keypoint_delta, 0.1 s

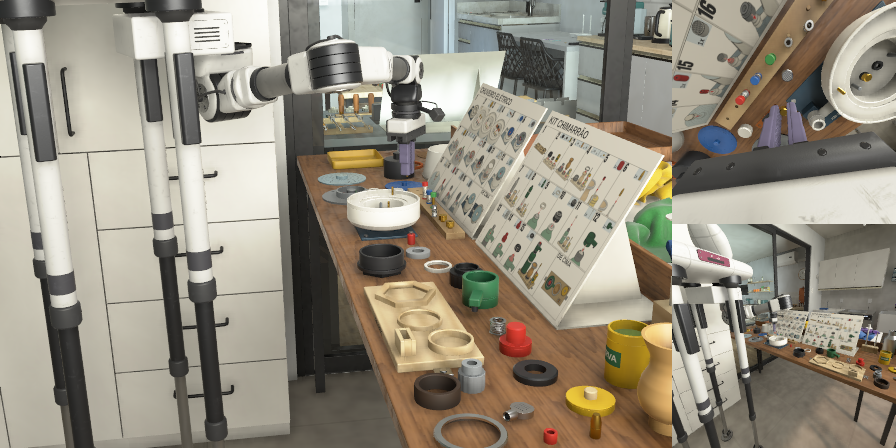R 150 425 1790, 1 100 1, -48 1 -88, 10. Base. Camera 527, -1 29 96, 100 3 0

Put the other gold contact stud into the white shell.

R477493447497501489501500510 B500500500
